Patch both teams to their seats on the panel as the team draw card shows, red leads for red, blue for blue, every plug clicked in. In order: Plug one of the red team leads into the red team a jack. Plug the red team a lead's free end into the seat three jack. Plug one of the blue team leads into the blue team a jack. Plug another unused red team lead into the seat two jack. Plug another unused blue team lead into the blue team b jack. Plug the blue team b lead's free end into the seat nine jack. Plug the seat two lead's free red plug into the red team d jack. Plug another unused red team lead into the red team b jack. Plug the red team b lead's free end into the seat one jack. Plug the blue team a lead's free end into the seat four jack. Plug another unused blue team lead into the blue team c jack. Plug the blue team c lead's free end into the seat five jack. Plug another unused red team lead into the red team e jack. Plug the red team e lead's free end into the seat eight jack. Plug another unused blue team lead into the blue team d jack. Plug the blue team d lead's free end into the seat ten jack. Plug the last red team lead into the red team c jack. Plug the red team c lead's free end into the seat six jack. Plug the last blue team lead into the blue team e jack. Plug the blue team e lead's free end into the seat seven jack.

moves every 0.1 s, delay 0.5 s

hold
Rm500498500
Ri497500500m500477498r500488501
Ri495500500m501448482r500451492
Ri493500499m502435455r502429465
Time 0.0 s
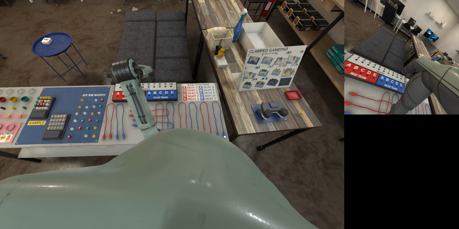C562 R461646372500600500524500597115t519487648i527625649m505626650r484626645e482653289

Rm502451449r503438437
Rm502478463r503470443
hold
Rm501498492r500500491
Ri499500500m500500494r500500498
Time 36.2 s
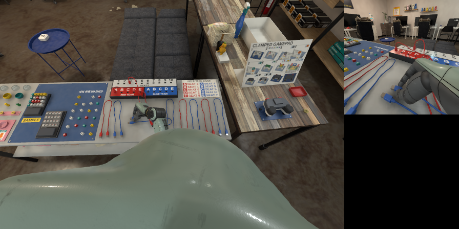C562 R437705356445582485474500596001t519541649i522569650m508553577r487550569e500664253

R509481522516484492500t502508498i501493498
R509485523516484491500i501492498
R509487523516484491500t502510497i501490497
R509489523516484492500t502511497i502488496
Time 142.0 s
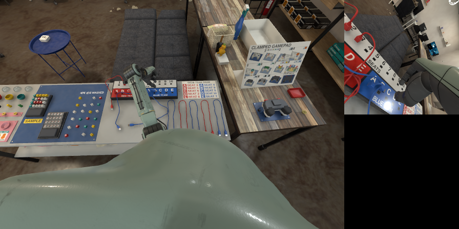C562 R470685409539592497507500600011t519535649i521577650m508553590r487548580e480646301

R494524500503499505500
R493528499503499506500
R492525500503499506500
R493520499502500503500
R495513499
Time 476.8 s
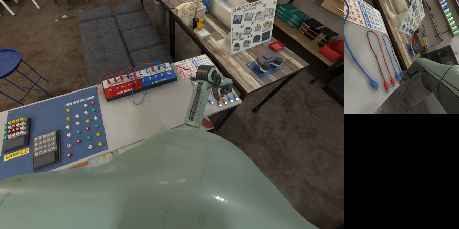C562 R569666368528592473569500572011t519535648i521577650m508552589r487548579e513654288

R475500509500495500500 B500500475
R475500508500495500500 B500500475
R474500508501495501500 B500500475
R473500507501495501500 B500500475
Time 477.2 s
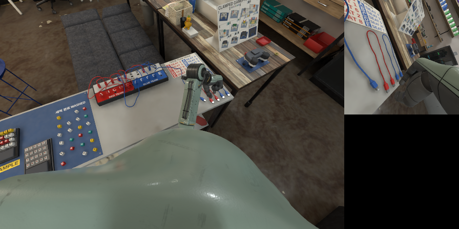C562 R558666374531592475564500577011t519535648i521577650m508552589r487548579e509654289

R473500507500495500500 B500500476
R473500507500495500500 B500500476
R474500506500495500500 B500500476
R474500505500495500500 B500500476
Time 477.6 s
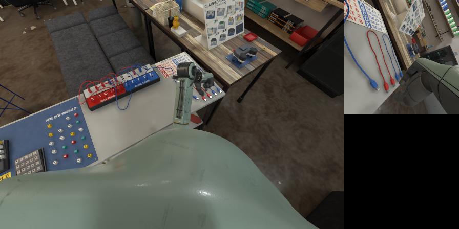C562 R546666378532592477557500582011t519535648i521577650m508552589r487548579e506654290

R474500504500496501500 B500500476
R474500504500496501500 B500500476
R474500504500495500500 B500500476
R474500503500495500500 B500500477
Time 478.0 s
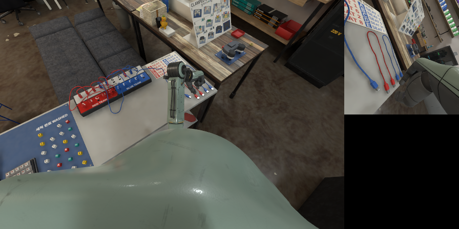C562 R534666381534592480551500586011t519535648i521577650m508552589r487548579e502654290

R474500503500495501500 B500500477
R474500502500495501500 B500500478
R475500502500496500500 B500500478
R475500501500496500500 B500500478
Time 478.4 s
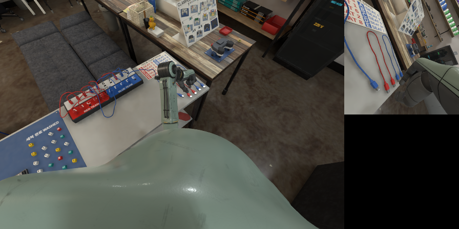C562 R522666384535592483545500590011t519535648i521577650m508552589r487548579e498654290

R476500501499495500500 B500500478
R476500500500495500500 B500500479
R476500500500496501500 B500500479
R476500500500496501500 B500500479
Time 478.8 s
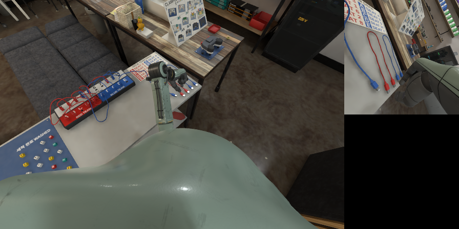C562 R511666385536592486537500593011t519535648i521577650m508552589r487548579e494654290

R477500500500496500500 B500500480
R478500499500496500500 B500500480
R478499498500496500500 B500500481
R478499498500496500500 B500500481
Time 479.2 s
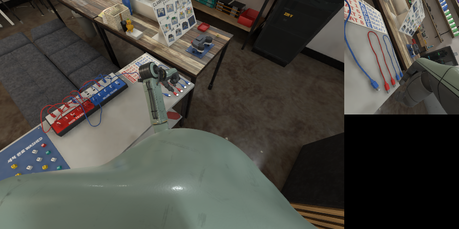C562 R500666386538592488531500595011t519535648i521577650m508552589r487548579e491654290

R478500498500496501500 B500500482
R480500498500496501500 B500500482
R480500497500496500500 B500500483
R481500497500496500500 B500500483
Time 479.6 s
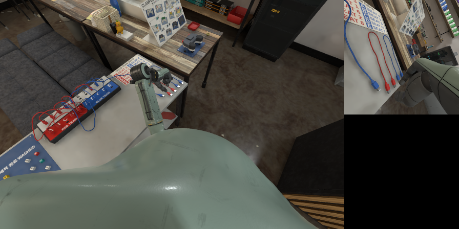C562 R488666386538592490524500597011t519535648i521577650m508552589r487548579e487653289

R481500497500497500500 B500500483
R482500497500497500500 B500500484
R482500497500497501500 B500500485
R483500497500497501500 B500500486
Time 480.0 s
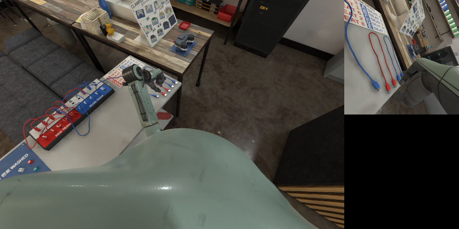C562 R480666385538592493519500598011t519535648i521577650m508552589r487548579e484653289

R484500496500497500500 B500500486
R484500496500497500500 B500500487
R485500496499497500500 B500500487
R486500497499497500500 B500500488
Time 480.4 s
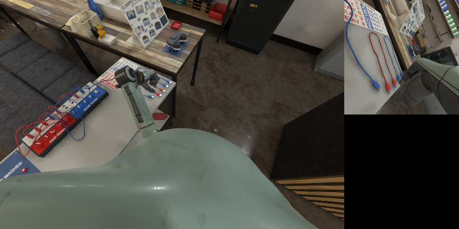C562 R471666384539592495513500599011t519535648i521577650m508552589r487548579e481653288

R487500497500497500500 B500500488
R487500496500497500500 B500500489
R488500496500498500500 B500500490
R488500497500498500500 B500500491
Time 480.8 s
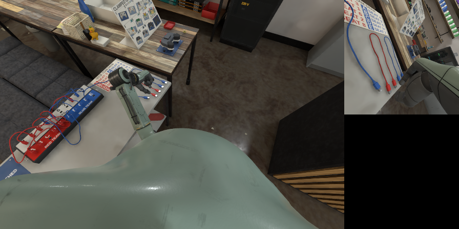C562 R463666382539592497509500600011t519535648i521577650m508552589r487548579e479653288

R488500497500498501500 B500500491
R490500497500498501500 B500500491
R492499497500498500500 B500500492
R492499497 B500500493
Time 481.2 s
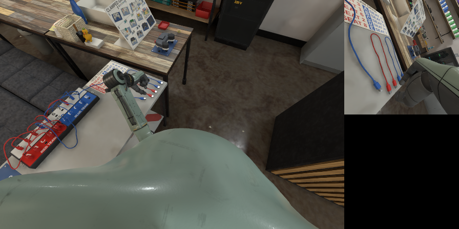C562 R457666381539592498504501600011t519535648i521577650m508552589r487548579e477652287

R491500497500498500500 B500500494
R492500498 B500500495
R494500498500499500500 B500500496
R494500498500499500500 B500500496
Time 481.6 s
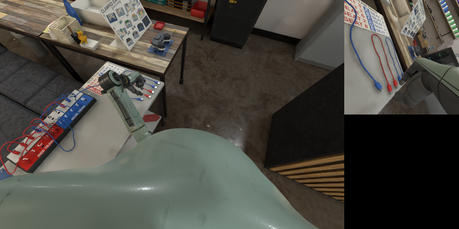C562 R452667380539592499501500600011t519535648i521577650m508552589r487548579e475652286

R495500498 B500500496
R496500499
R497500499500499500500 B500500498
R497500499
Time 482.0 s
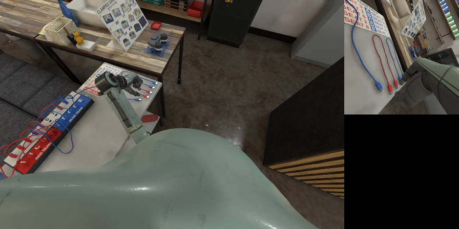C562 R448666378539592500499500600011t519535648i521577650m508552589r487548579e474652286

R499500499
B501500500
R501500498 B502500500
R500500496 B504500500
